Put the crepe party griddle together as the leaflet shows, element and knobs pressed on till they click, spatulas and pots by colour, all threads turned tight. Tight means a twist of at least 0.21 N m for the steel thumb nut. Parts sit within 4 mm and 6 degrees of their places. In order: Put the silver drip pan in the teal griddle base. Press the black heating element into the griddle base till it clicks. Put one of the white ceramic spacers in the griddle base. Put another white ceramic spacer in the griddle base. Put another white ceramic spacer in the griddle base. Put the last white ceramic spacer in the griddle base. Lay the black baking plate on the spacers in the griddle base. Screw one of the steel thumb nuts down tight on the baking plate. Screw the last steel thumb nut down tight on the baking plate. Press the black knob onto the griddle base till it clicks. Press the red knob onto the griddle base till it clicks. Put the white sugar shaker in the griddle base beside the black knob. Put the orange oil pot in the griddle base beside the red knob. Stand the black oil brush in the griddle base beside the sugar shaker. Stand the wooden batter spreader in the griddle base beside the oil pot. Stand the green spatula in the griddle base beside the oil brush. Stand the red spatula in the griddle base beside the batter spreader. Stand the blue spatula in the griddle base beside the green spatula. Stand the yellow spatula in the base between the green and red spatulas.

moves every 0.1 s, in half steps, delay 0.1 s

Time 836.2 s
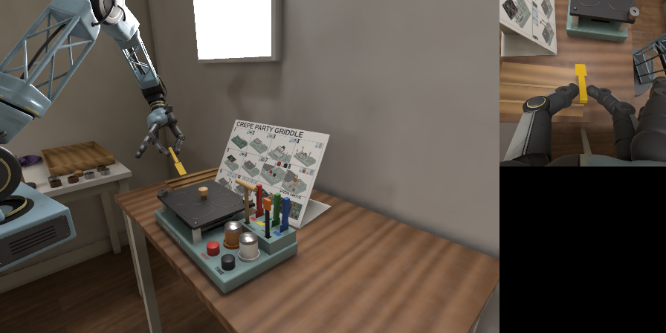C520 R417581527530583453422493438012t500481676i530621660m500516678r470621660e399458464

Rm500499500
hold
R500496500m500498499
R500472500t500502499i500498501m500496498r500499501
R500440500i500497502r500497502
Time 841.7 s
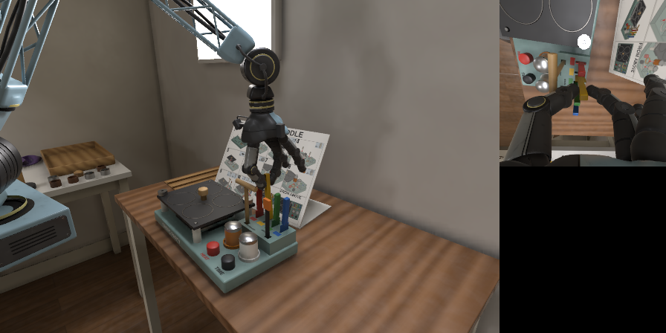C520 R507573426505600501573495568011t500482675i530611668m500516678r470611667e410439410

R500506500
hold
hold
R500492500
R500486500
R500484500
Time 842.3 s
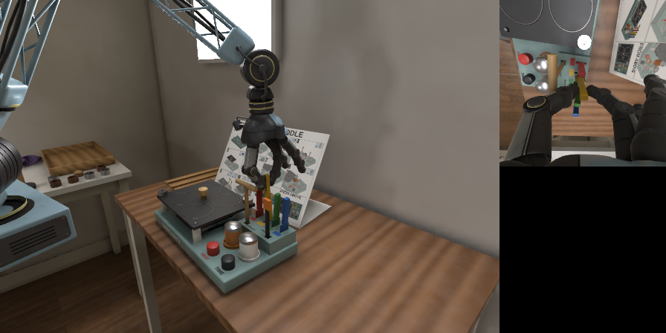C520 R507572426505600501573495568011t500482675i530611668m500516678r470611667e409438410

R500488500
R500492500
hold
R500498500
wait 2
R506508496510510510500
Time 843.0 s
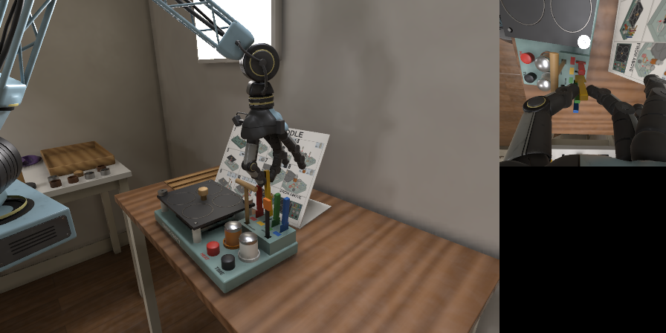C520 R507570426505600501573495568011t500482675i530611668m500516678r470611667e408438409

R510516492518520516500
R512516490514514512500
R502510496
R498506502
R500510500
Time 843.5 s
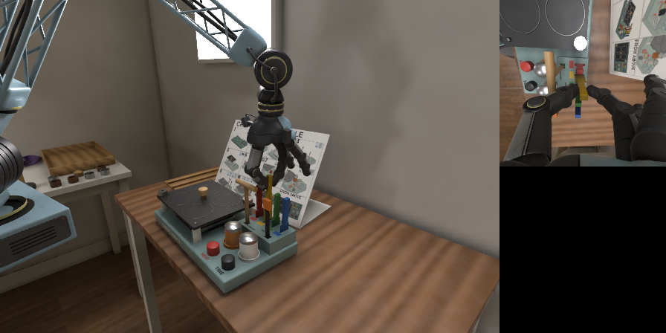C520 R509573425497599510579496561011t500482675i530611668m500516678r470611667e415441407

R502510498
R500506500
R498502500
hold
hold
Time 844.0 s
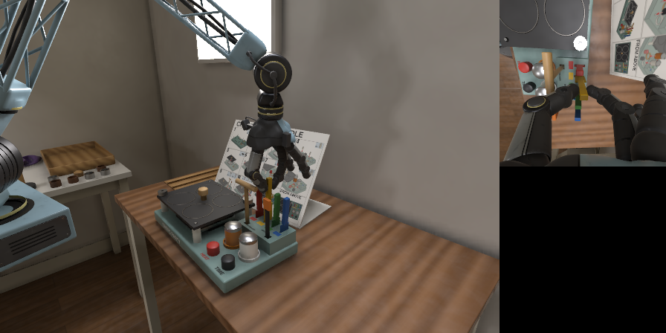C520 R509575425498599510579496561011t500482675i530611668m500516678r470611667e415441407

hold
R502506500492500512500
R502512502481500524500
R506520504473498533500
R504522504469498539500
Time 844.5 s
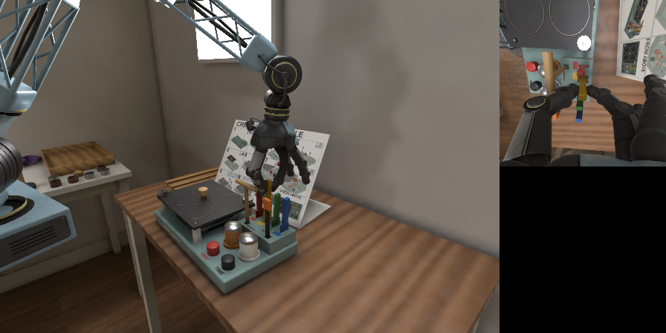C520 R509577425479598496577519561011t500481676i530611668m500516678r470611667e424448413

R504524502469500539500
R504522502473500533500
R500516502484500520500
R498510500494500508500
hold
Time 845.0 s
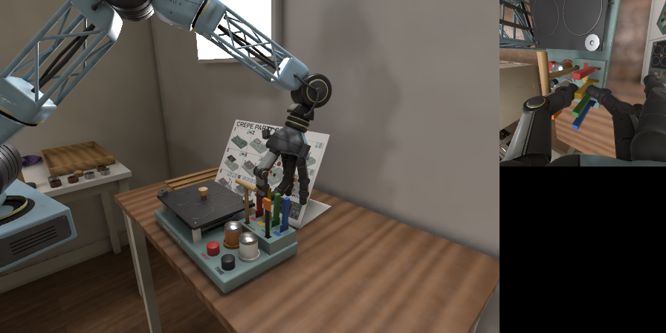C520 R509582425460590481571543556013t500480676i530611668m500517678r470611667e437462423

hold
hold
R500502500t500502499m500498499
R502504502t500501500m500500501
R502502502t500499500m500501500
hold
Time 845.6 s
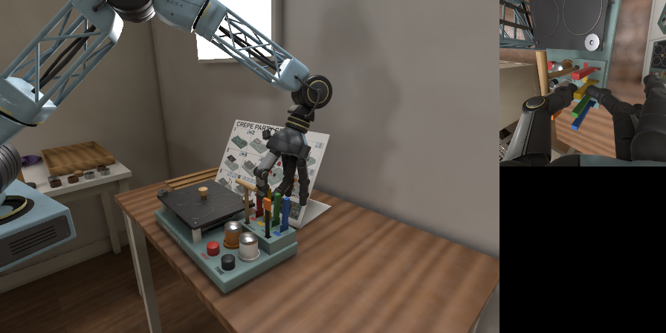C520 R509582425460590481571543556016t500479676i530611668m500518678r470611667e438462423

R500494500t500499500m500501500
R500486500t500499500m500502500
R500472500t500496500m500505500
R500458502
R504446504i500505497m500503500r500505497
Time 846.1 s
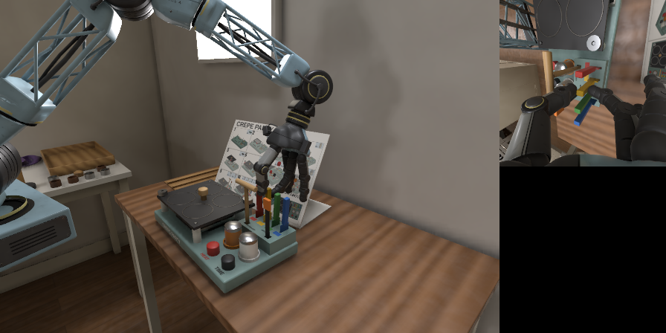C520 R509576425460590481571543556022t500476677i530611668m500522678r470611667e436460422

R506442504t500499499i500509494r500509494
R492436500504500492500i500510492r500510493
R474434495508500482500i500508493r500509493
R460440491513498474500r500506495e404424482
R460454491515498470500i500503497e392426487
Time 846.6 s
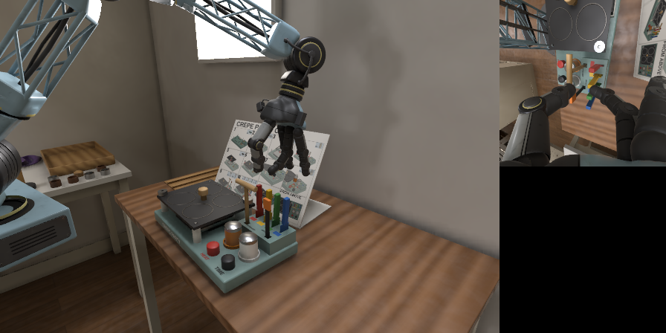C520 R506560425472595486575531558024t500475676i530618662m500522678r470622659e421447418

R462460493517498468500i500506495r500502498e388432485
R462460489515498470500e395440474
R462462489513498474500
R470470493510500480500
R480478496506500486500
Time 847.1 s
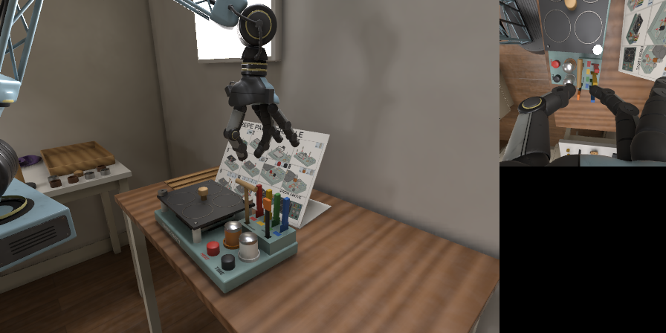C520 R496550423497600499579503562024t500475676i530624658m500522678r470624657e395432411

R490488498i500501499
R496496500502500498500
hold
hold
hold
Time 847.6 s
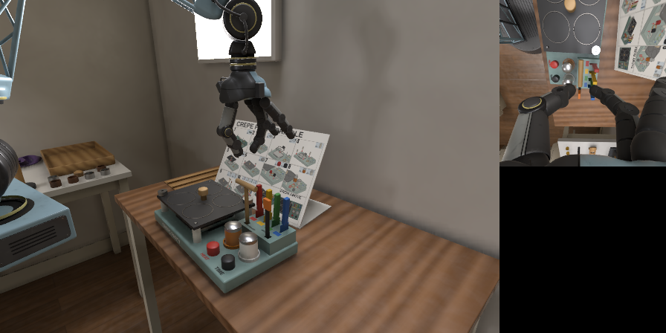C520 R495549423500600500579500562024t500475676i530623658m500522678r470624657e391431409

hold
hold
hold
hold
hold
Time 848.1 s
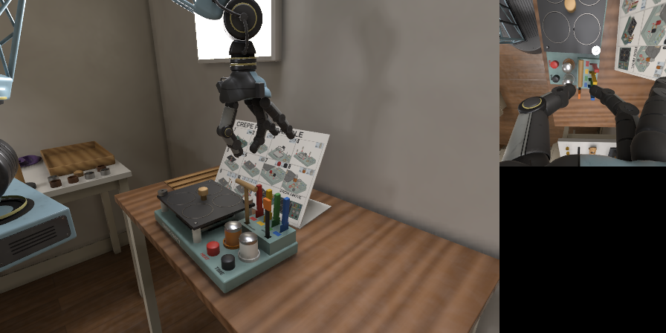C520 R495549423500600500579500562024t500475676i530623658m500522678r470624657e391431409

hold
hold
hold
hold
hold
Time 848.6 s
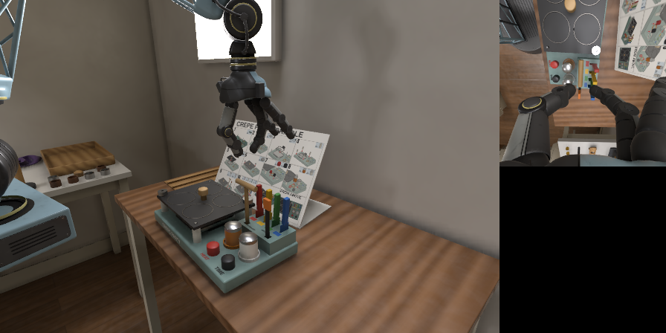C520 R495549423500600500579500562024t500475676i530623658m500522678r470624657e391431409

done
